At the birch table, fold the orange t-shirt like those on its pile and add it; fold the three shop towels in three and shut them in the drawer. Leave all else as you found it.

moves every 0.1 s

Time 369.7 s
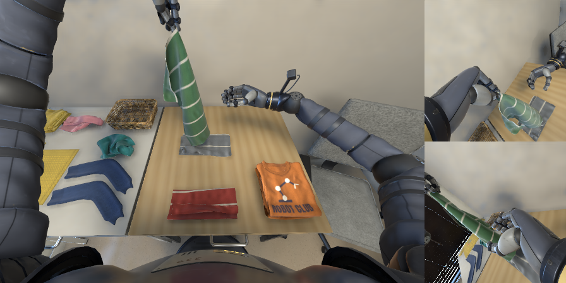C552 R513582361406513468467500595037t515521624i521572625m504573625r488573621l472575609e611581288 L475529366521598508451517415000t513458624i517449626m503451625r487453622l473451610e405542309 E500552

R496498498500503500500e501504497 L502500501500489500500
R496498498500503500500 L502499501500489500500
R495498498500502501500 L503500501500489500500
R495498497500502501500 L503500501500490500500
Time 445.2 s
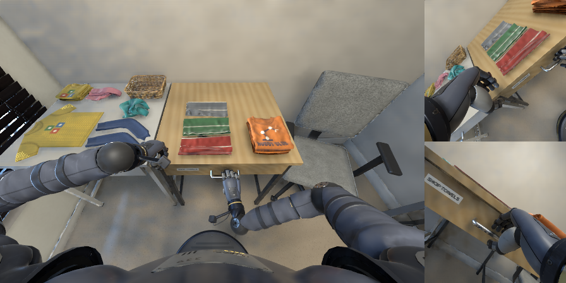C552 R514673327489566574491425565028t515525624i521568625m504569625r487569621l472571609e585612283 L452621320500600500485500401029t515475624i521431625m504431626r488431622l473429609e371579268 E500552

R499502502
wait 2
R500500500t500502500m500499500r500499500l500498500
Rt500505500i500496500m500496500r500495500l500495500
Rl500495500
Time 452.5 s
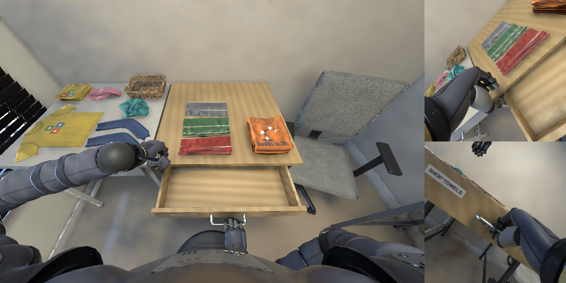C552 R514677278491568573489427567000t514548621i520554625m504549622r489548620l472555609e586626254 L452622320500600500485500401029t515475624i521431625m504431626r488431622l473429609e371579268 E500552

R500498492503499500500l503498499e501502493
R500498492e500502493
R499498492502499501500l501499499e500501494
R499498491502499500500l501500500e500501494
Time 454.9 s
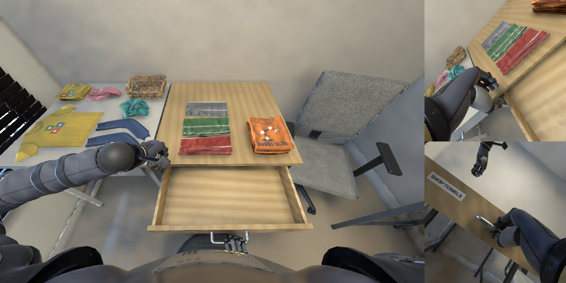C552 R514677263485552584488414550000t515550621i522554625m504550622r489548620l472556609e584629238 L452622320500600500485500401029t515475624i521431625m504431626r488431622l473429609e371579268 E500552

R500499492502499500500e499500493
R500499492502499500500e499500493
R500499492502499500500l500499500e499501494
R500500491502499500500e499501494
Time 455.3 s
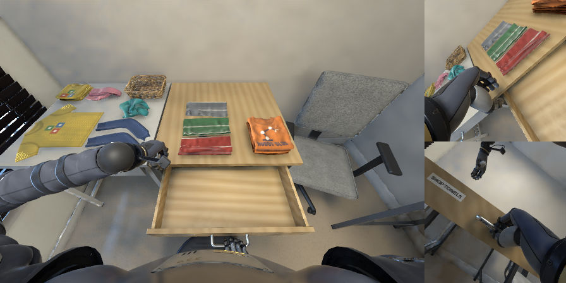C552 R514677260484549586488413547000t515550621i522554625m504550622r489548620l472556609e584629236 L452622320500600500485500401029t515475624i521431625m504431626r488431622l473429609e371579268 E500552

R500500491502499499500e499500493
R500499492502499499500e499500493
R500500492502499500500l501499500e498500494
R500500492502499500500e498501494
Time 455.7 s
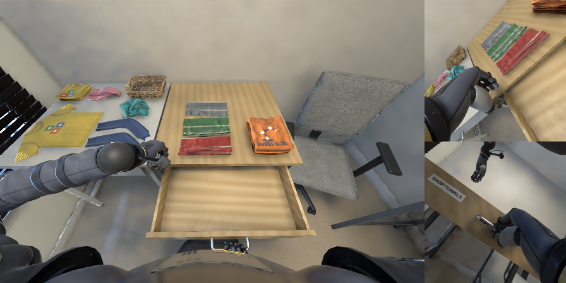C552 R514677258483546587487411544000t515550620i522554625m504550622r489548620l472555609e583629233 L452622320500600500485500401029t515475624i521431625m504431626r488431622l473429609e371579268 E500552

R500500492502499500500e499501494
R500500492502499500500e498500494
R500500492502499500500e498500493
R500500492502499500500e498500493
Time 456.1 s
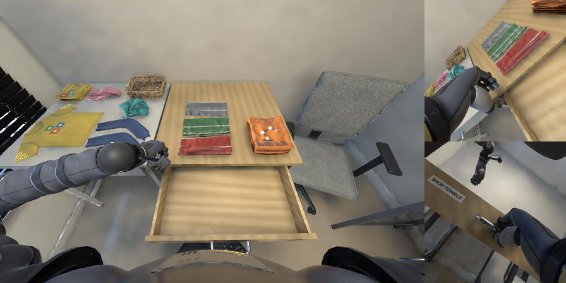C552 R514677255482543589487410541000t514550620i522554625m504550622r489548620l473554609e582630231 L452622320500600500485500401029t515475624i521431625m504431626r488431622l473429609e371579268 E500552

R500500492502499499500e498501494
R500500492502499499500t507525485e498500494
R500501492502499500500e498500493
R501501492502499500500t508525485e498500492
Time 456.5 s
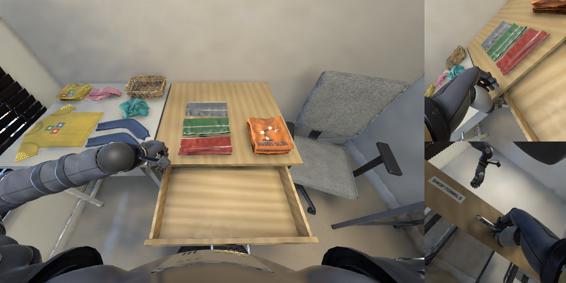C552 R514677253481540590487408538000t515551620i522555625m504550622r489548620l473554609e581630228 L452622320500600500485500401029t515475624i521431625m504431626r488431622l473429609e371579268 E500552

R500501493502499499500t508524485i498479490e499500492
R500501495e499500495
R500500497500500500500
Rt505524485i499480490
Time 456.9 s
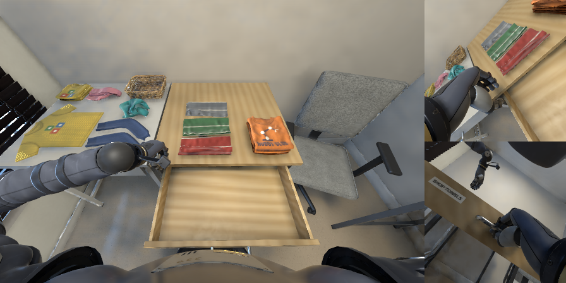C552 R514677251481538590487408536000t515551620i521555625m504550622r489548620l473554609e580630226 L452622320500600500485500401029t515475624i521431625m504431626r488431622l473429609e371579268 E500552

Rt508524485i499479490
Rt505515492i500487495m500497499 Lt500505500i500495500m500495500r500495500l500495500
Rt501503499i501497499m500499500
Rt500499500i501501500m500501500r500501500l500501500
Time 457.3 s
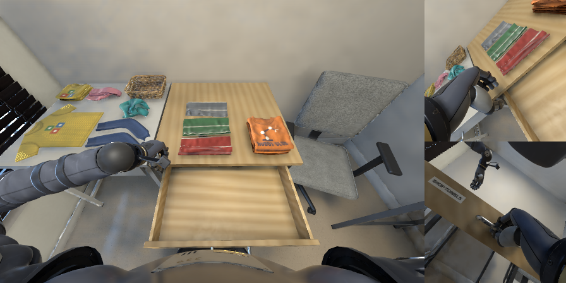C552 R514677251481538590487408536000t515550621i521557626m504550623r489548620l473554609e580630226 L452622320500600500485500401037t515479624i521427625m504427626r488426622l473424609e371579268 E500552

Rt500497500i499502500m500503500r500503500l500503500
Rt500496500i500502499m500504500r500505500l500504500
Rt500491502i500505500m500507501r500509501l500507500
Rt499479504i500513500m500512502r500519502l500513501
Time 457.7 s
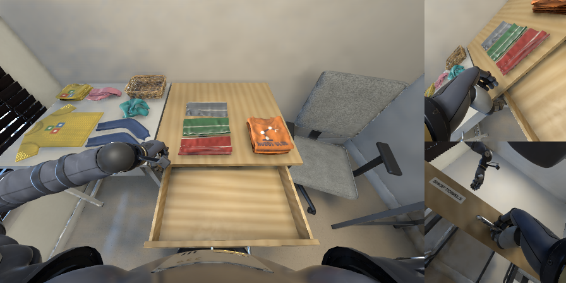C552 R514677251481538590487408536000t515544621i521562626m504556623r488556620l473560609e580630226 L452622320500600500485500401038t515480624i521426625m504426626r488426622l473424609e371579268 E500552

Rt499475504i500514500m500516502r500515501l498516501
Rt500480502m500515502r500510501l500513500
Rm500510501r499508500l500508500
Rt500495500
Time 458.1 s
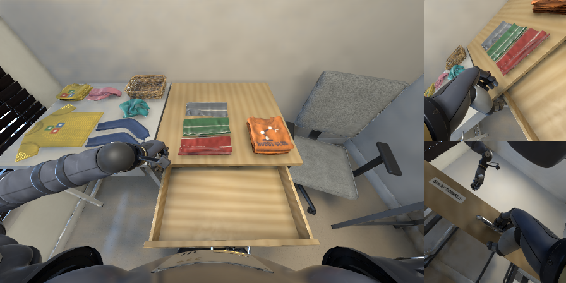C552 R514677251481538590487408536036t515522624i521574625m504572625r488571621l472576610e580630226 L452622320500600500485500401038t515480624i521426625m504426626r488426622l473424609e371579268 E500552

Rm500503500r499505500l500501500
Rm501503500r499504501
Rm501503501r500504501
Rr500505501
hold
R500500501
Rr499504501
R501500501499500500500
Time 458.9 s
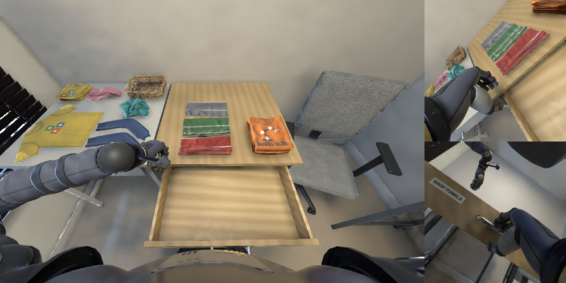C552 R514677251481538590487408536039t515520624i521574625m505574625r488574621l472576609e580630226 L452622320500600500485500401038t515480624i521426625m504426626r488426622l473424609e371579268 E500552

R502500501496499500500m499501500r499504501
R504499501493499500500e516494496 L500500501
R506498501490499500500m500499500e522491494 L501500501500501500500
R507498500488498500500m500499500e524489498 L501500501
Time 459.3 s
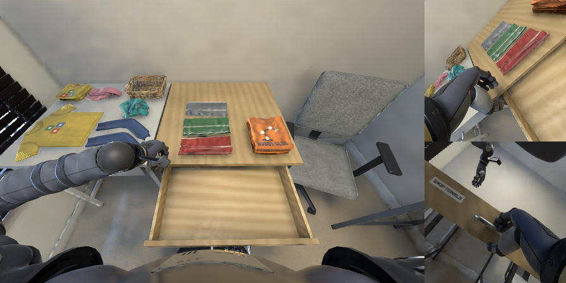C552 R516677250480547586486412545040t515520624i521574625m504575625r487576622l472576609e586627224 L452621320500600500484500401038t515480624i521426625m504426626r488426622l473424609e371579268 E500552

R507497499487496499500 L501500501
R507495497488495497500r500502500 L501500502
R506492494488494496500
R506490491489493497500r500501500
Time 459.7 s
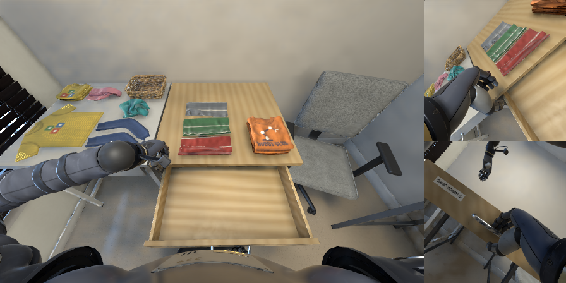C552 R518675248477563574479423560039t514520624i521574625m504574626r487577622l472576609e597622226 L452622320500600500484500401038t515480624i521426625m504426626r488426622l473424609e371580268 E500552

R508489490490493497500r500498500 L500500501
R511488491490492496500r500497500 L501500501
R514487491491491496500 L501500502
R516484494493491497500 L501500502
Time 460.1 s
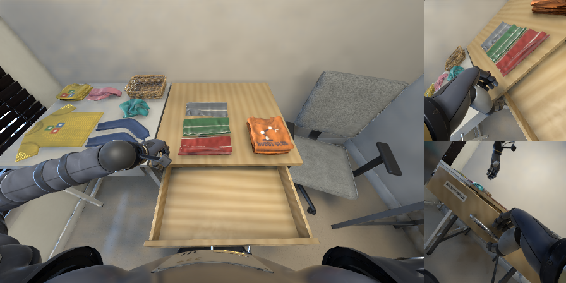C552 R523670244473575560467434568039t514520624i521574625m504574626r487575622l472576609e609614228 L452622321500600500484500401038t515480624i521426625m504426626r488426622l473424609e372580269 E500552

R517480498495492498500 L501500502
R518476503497494499500 L501500502
R517474508499496500500 L501500503
R515474512500497500500 L501500503
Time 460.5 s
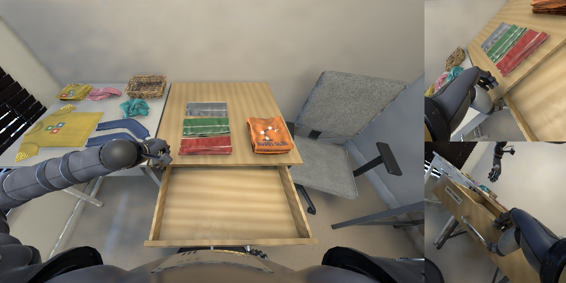C552 R530660244469579553459439568039t514520624i521574625m504574626r487575622l472576609e621601232 L453622322500600500484500401038t515480624i521426625m504426626r488426622l473424609e372580270 E500552

R512474515500497500500 L502500503
R508477520499498500500 L502500504
R502483526498501499500e509485511 L502500505
R498488531497504499500 L502500506500501499500
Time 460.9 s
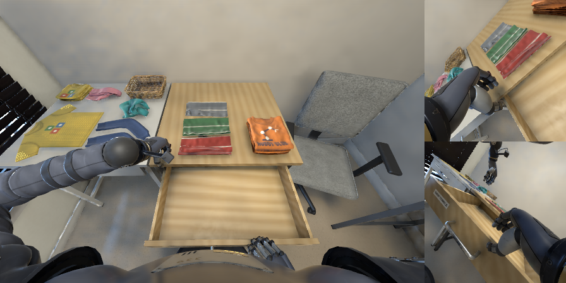C552 R534650253469580550457441568039t514520624i521574625m504574626r487575622l472576609e628591236 L454622324500600500484500401038t515480624i521426625m504426626r488426622l473424609e373581271 E500552

R496492533497504499500 L502501506
R496494532497503499500 L502501505
R496494532497503499500 L503500505
R496493533497503499500 L503501506
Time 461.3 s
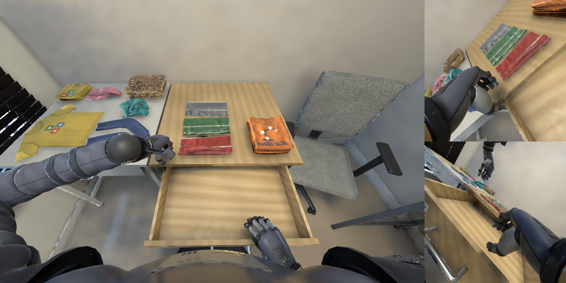C552 R532647268473584548460445573039t514520624i521574625m504574626r487575622l472576609e628589240 L455622326501600500483500401038t515480624i521426625m504426626r488426622l473424609e374582273 E500552

R496493533497503499500 L503501507
R495493533496503498500 L503501508500500499500
R493492533495504498500e495504518 L504502509
R492491532494504498500 L504503511
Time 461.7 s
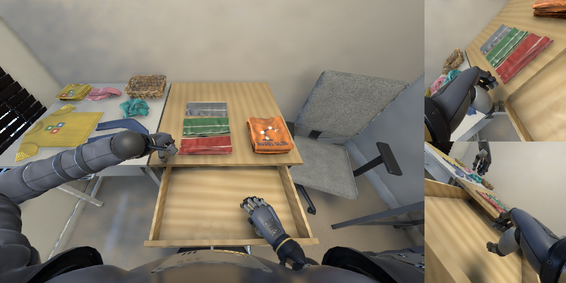C552 R530644282477587543463451579039t514520624i521574625m504574626r487575622l472576609e627590246 L456623330502600500483500401038t515480624i521426625m504426626r488426622l473424609e376583275 E500552

R491491532493504498500 L505504512
R490491531493504498500 L505504512500500499500
R489490531494504498500 L505504512
R489491531495503498500 L505504513
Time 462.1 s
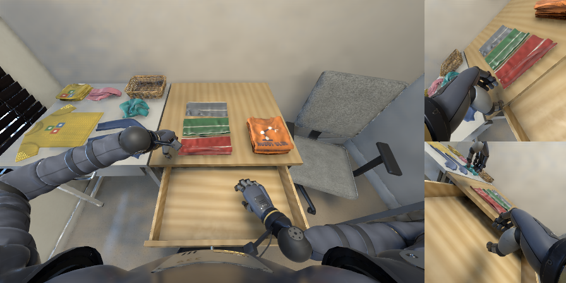C552 R526641296482592535466461585039t514520624i521574625m504574626r487575622l472576609e623594256 L459625335503600499483500401038t515480624i521426625m504426626r488426622l473424609e379585278 E500552

R490492531494503498500e487504530 L506505514500501500500
R490492531494504499500e486502531 L506506514500501499500
R490493531494504499500e485502529 L506506513
R490494532494503498500e484501528 L506506513
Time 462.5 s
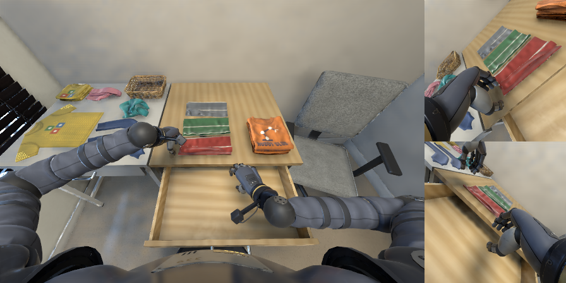C552 R521637310485595527470469590039t514520624i521574625m504574626r487575622l472576609e617595269 L461627341504600499482500402039t515480624i521426625m504426626r488426622l473424609e383587281 E500552

R491494533494504498500e484499528 L506506514
R492495533494504498500e485497526 L506506514500500499500
R494498533494503498500e487495523 L505506514
R495499533494502499500e488493521 L506507513500501499500
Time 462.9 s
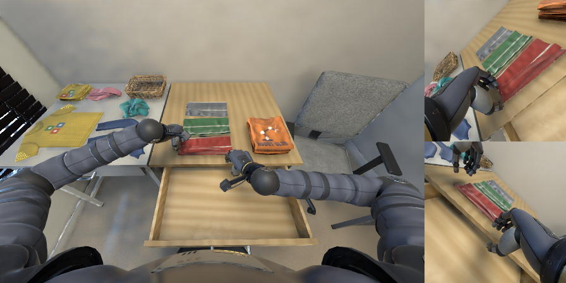C552 R518636324490598519474479594039t514520624i521574625m504574626r487575622l472576609e610594281 L464630348504600499482500402039t515480624i521426625m504426626r488426622l473424609e387589284 E500552

R496500533495501499500 L506508513
R496501534496501499500 L506508513
R496502534495501499500 L506508514
R497503533495501499500 L506509514500500499500
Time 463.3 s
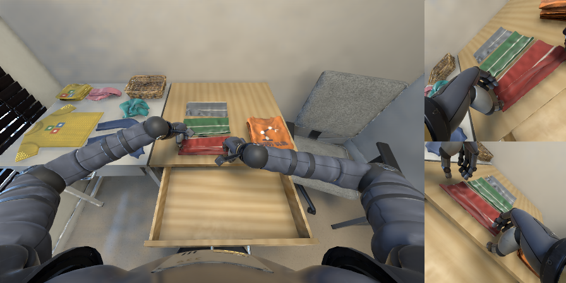C552 R516636339492599510475488596039t514520624i521574625m504574626r487575622l472576609e605591289 L467634354505600499481500402039t515480624i521426625m504426626r488426622l473424609e391591287 E500552

R497504533495501500500 L505510513
R497506533495501499500e486493516 L505511512
R497508533495501499500 L506512513
R498508530496501499500 L506511512500501499500
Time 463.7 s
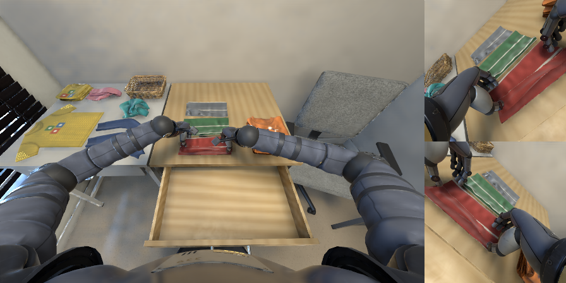C552 R515639354493600502477496597039t514520624i521574625m504574626r487575622l472576609e598589296 L469639360506600498481500402039t515480624i521426625m504426626r488426622l473424609e395593290 E500552

R500507523497501500500 L504508509
R500505514498501500500 L502505505
R500502506 L501502502
R499500501500500500500
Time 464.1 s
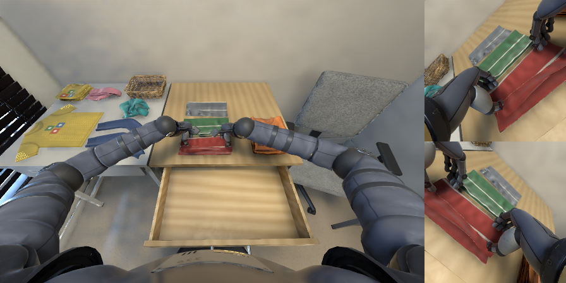C552 R514642361493600498478500598039t514520624i521574625m504574626r487575622l472576609e594589298 L470642363506600498480499402039t515480624i521426625m504426626r488426622l473424609e397594291 E500552

R500499500
hold
R501501500i500499500m500499500r500496500l500496500 L500501500t500499500m500501500r500504500l500504500
R500504500t501508499i500496499m500497499 L500504500t501494499i500503499m500502499
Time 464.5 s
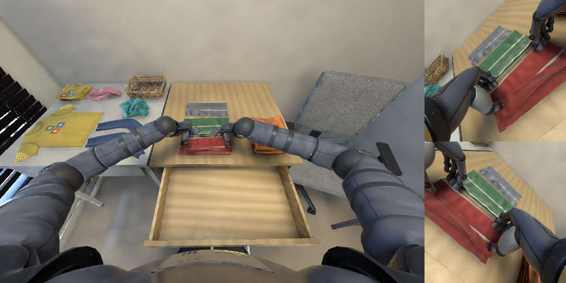C552 R515642361493600498478500597039t515520624i521574625m504574625r487573622l472574609e594589298 L470642363507600498480500402038t515479624i521427625m504427626r488428622l472426609e397594291 E500552

R500507500t501501500i500499500m500498500r500498500l500499500 L500507500t500499500i500501500m500501500l500503500
R500508499t501507499i500497500m500498500r500499500l500499500 L499508500t501493499i500503500m500502499
R501508499t501517496i499491499m500495499 L499508500501500500500t500501501i500499501m500501500
R501508500t499500500i500499500m500499500 L500508500t500498500i500501500m500501500e499501499
